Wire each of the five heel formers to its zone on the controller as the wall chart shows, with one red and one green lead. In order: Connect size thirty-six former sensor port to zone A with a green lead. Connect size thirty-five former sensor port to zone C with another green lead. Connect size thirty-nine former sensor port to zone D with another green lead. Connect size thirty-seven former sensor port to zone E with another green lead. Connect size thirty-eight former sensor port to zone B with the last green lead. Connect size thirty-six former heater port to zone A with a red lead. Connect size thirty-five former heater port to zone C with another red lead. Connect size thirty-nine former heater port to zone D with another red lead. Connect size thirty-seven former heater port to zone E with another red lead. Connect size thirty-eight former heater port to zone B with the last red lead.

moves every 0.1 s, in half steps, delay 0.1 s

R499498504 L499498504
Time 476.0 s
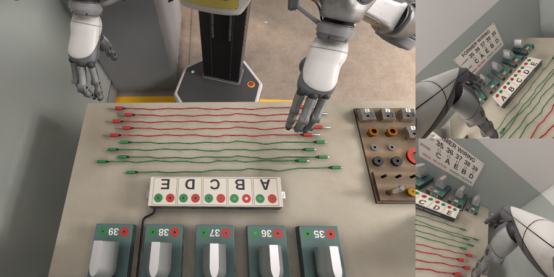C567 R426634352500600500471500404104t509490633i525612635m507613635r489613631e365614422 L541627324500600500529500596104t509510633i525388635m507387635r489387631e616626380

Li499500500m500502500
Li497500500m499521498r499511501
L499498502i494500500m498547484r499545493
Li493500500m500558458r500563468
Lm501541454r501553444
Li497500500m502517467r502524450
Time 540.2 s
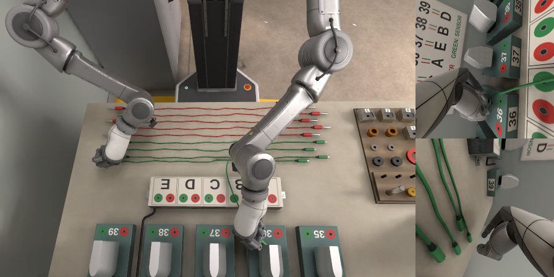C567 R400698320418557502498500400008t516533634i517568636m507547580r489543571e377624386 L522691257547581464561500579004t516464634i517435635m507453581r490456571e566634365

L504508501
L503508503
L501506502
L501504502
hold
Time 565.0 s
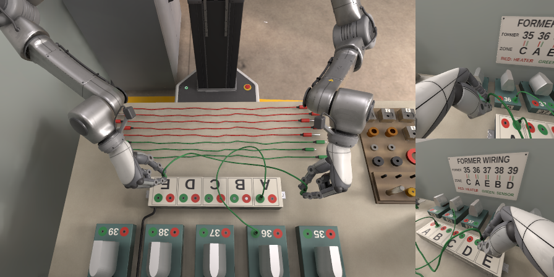C567 R460670295557582507511500401000t517539634i517561636m507549568r489546560e372609383 L553670282448582476458500591000t517461634i519439636m507451567r489453560e600654397

R592494470498478499500t505531486i505468484 L523504426498472499500t504474490i502526488
R587500471498478499500t505531486e586466431 L518524438499478498500t505471488i500529485
R569516476500482500500t505531486 L513542456499484498500t506468486i506531485
R545538482499488502500t505531486i506469484 L508554473498490499500t506468486i506531484
R524552490t505530486 L503556488498494499500t506469486e477504493
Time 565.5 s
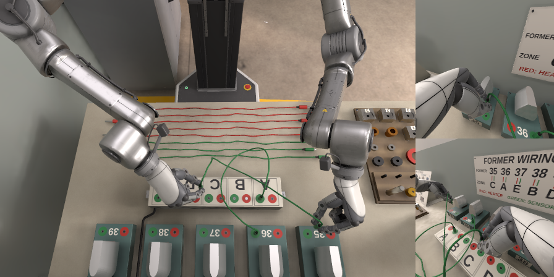C567 R484671287555582518532500405000t517539634i518560636m507549568r489546560e393601365 L559674262454582466440500580000t517461634i518439636m507452567r489453560e588651385

R509550496498498499500t505530486 L499550498t506469486
R502544501t505530487 L499540502t505473488i505527487
R501536504500500500500t505530487 L499532502500498500500t504481493i503519492
R499522504t505530487 L499520502t504485495i502515494
Rt503522491i504476489 L499508502t504485495
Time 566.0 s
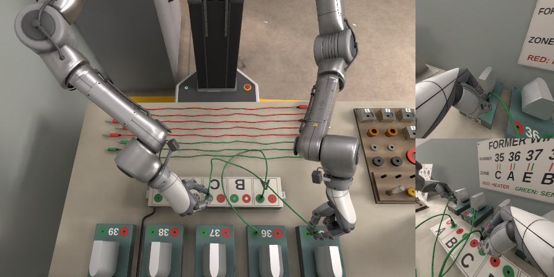C567 R488685285554582520535500406000t517539634i518560636m507549568r489546560e402610364 L559688260455582464437500578000t517461634i517439636m507452567r489453560e583653386

Rt503514495i503484494m500500499r500501499 Lt504485495i503516494
Lt504485495
Ri501484494
Lt504485495
Lt504485495
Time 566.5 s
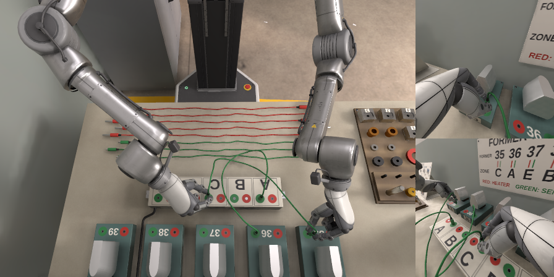C567 R487686285554582520535500406000t517538634i518561636m507549567r489547559e402610364 L559689260455582464437500578000t517461634i518439636m507451567r489453560e583654386

Lt504485495
L497496503t504485495
Lt504485495
Lt504485495
Lt504485495
L501498502t504485495
R498500506498500499500 L501500502t504485495
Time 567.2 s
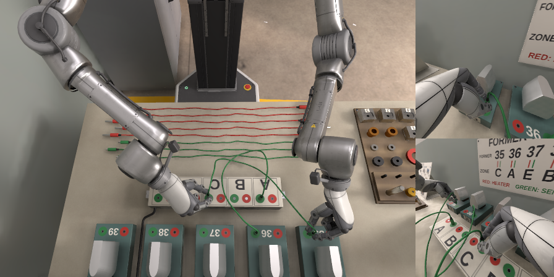C567 R487686285554582520535500406000t517538634i517561636m507548567r489547559e402610364 L559689260455582464437500578000t517461634i518439636m507451567r489453560e583654386

R498502506497500497500 L501502504t504485495
R499502504 L501502504t504485495
R501504502499500498500 L501504504t504485495
R501506504 L501508502502500501500t504485495
R500506506 L499512502t504485495
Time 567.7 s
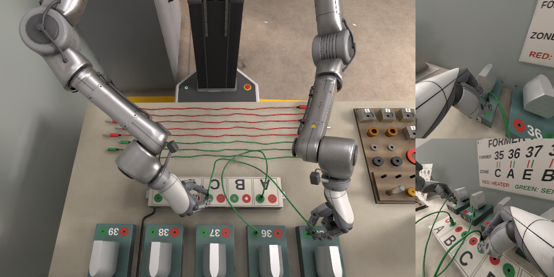C567 R487687284555581519535498406000t517538634i517561636m507548567r489547559e402612364 L560690260455582464437500578000t517461634i518439636m507451567r489453560e583654386

R501506504 L499510502t505485495
R501506504 L499508504t505485495
R501506504 L499506504t505485495
R501506504 L499506502t505484494i503518493
R501506504t504516495i503483493m500500501r500499501 L499508502t505481493i503521492
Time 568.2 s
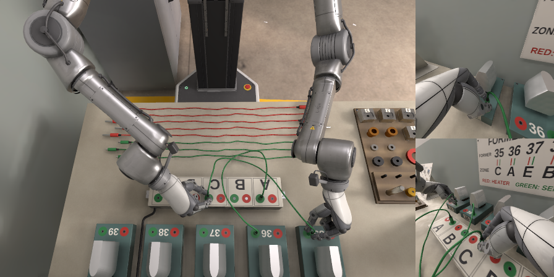C567 R487689284555581519535497406000t517538634i517561636m507548567r489547559e402614365 L560692260455582465437499578000t517461634i518438636m507451567r489453560e582654386

R501508504t504519494i504480492 L499510502t506478492i504524490
R501510504500500500500t504523492i504477490 L499512502t506475490i505526488
R501510504t505526490i504475488 L499514502t506472488i506529486
R499512502t505528488i502471485 L499516502t507469486i507532484
R499514502t506531487i504469484 L499516502
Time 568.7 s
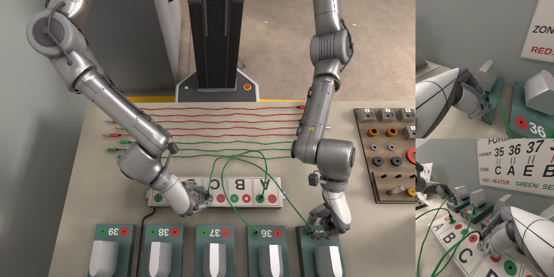C567 R487690285556581518535497407000t517539634i518560636m507549568r489546560e403615365 L560693260455582464437500578000t517460634i517439636m507452567r489453560e581654386

Rt506531486 Lt506470487
hold
Ri506470485
hold
Rt506529488i506471486 Lt506471488i506530486
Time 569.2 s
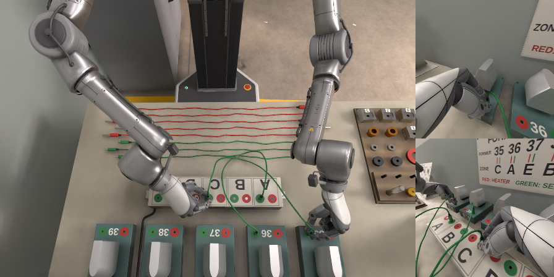C567 R487691284556581519535497406000t517539634i517560636m507549568r489546560e403616365 L559694260455582464437499578000t517461634i517439636m507452567r489453560e581654386

Rt503514495i503485494 Lt503486495i503515494
R500504506t500499500i500499500 L499506502t500501500i500501500
R498502506i500501500 L499504502i500499500
R499500504t500499500 L499502502500500500500
R499496504t500499500i500500499 L499496502t500500499
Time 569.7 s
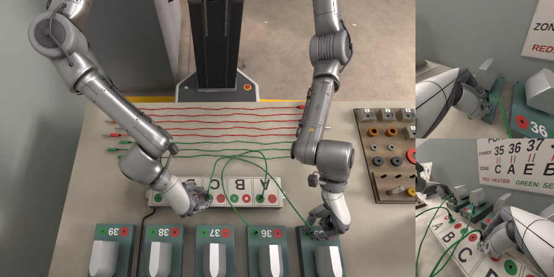C567 R487691284556581519535497407002t516537634i517562636m507549568r489546560e403616365 L560695260455582465437499578002t516463634i517438636m507452567r489453560e581655386

R498492506t500499500 L501492504t500500499i500499500
R491478504t499495499i499505499m500500501r500500501e497488497 L505476510t500504499i499494499m500500501r500501501
R480456498t499495500i499507499m500498504r500498505e484474498 L516454517t499505500i498493499m500501505r500502505
R470438502499500504500t500498500i499506500m500499504r501497507e471456498 L522438525501502496500t499503500i499495499m500503506r500503507
R462432508497502510500i499502500m500499508r501498507 L522432531503504490500t500500501i500499500m500500506r500503507
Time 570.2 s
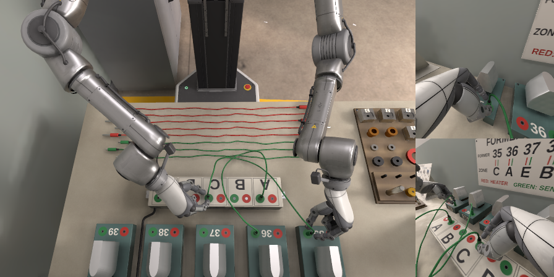C567 R485687284556581519535497406008t516533634i517566635m507548569r489546562e400612365 L561690262455582464437499578008t516466634i517433635m507452569r489454562e584655388

R460438518496504520500m500501505r500499506 L517434534506508481500m500500503r500501506e542478500
R463450527496506528500i500498500m500500503 L509444534510512472500m500500502r500500504e538472490
R464456531497506532500m500500502r500500502 L507450535511512468500m500500502e531470486
R461458533496506534500m500500502 L506450537512512466500m500500502r500500501
R459460534494506536500m500500502 L507452540512514466500m500500502r500500501
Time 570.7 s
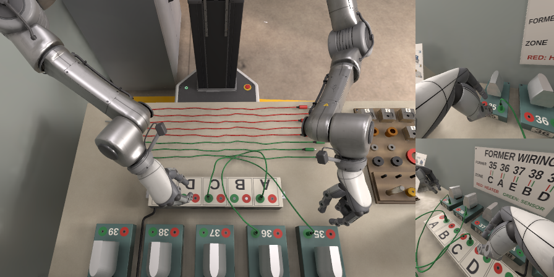C567 R473672288538591514531501405008t516533634i516568635m507547576r489543571e388597367 L566675271470591472444507582008t516467635i517432635m507453575r489457570e595650389

R456464537494506536500m500500502 L508460544514514467500m500500502
R454476539494506536500m499500502 L508472546514512467500m500500502
R454486537496506536500m499500502 L506482545512512466500m500500502
R457498533496508536500 L507492541512512466500m500500502
R459506534496508536500m500500501 L505500539514512467500m500500502
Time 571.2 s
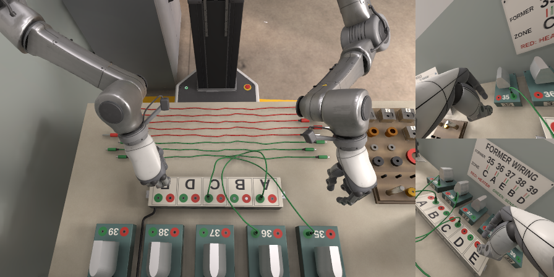C567 R460665297507600506524504403008t516533634i516568635m507547579r489543571e381588371 L569666283498599484457514589008t516467635i517432635m507454578r489457571e603645388

R457514535497506539500 L505508539514514467500m500499502
R455520535497506539500 L506514543512514466500
R454524539496506536500e513500491 L508518546512512466500e514492502
R451526540496506536500e513502491 L508522546512510466500e512492501
R452528538495506538500 L508524546512512466500
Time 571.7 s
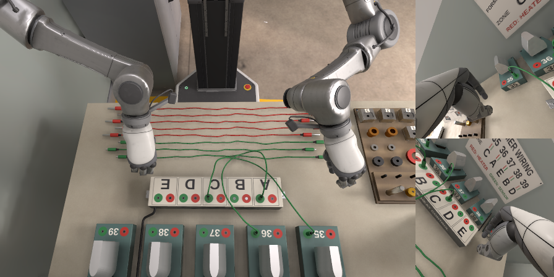C567 R445669307471596501514506401008t516533634i517568635m507547580r489543571e382586370 L573669295532595494474515595008t516467635i517432635m507453580r489457571e608642389

R454530537497508539500 L508524544514512467500
R457530533498508537500 L507526540513512468500
R462530531496508536500 L505526535511512468500
R465534529496506536500 L503526532512512466500
R466536525498506537500e539532480 L504528530512510466500
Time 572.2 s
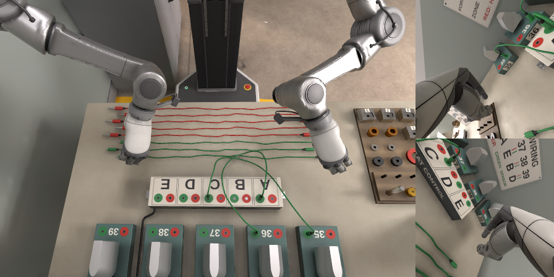C567 R432676315441581500505503400008t516533634i517568635m507547580r489543571e387592368 L576676306560580498490510599008t516467635i517432635m507453580r489457571e609642391

R463544527497506532500e534534485 L507540535510510472500
R461556528497506526500e520542495 L510556545509508477500
R461560528498504520500e516550501 L511564547507506481500
R468558524497504518500e516548502 L508562538507506483500
R477552516498502514500e523548500 L505554526506506485500
